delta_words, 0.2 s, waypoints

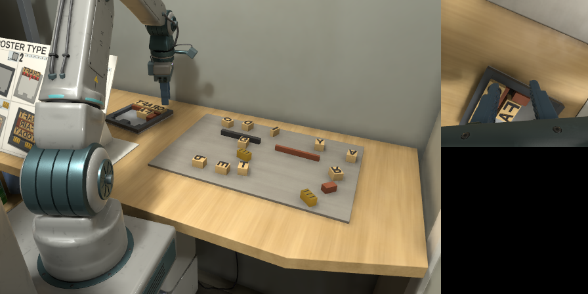R -162 420 1007, 0 100 1, 3 1 -100, 39. Base. Camera 503, 1 51 86, 100 -2 0

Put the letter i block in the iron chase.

R right 43 down 1 near 12 ccw 18 B500500500
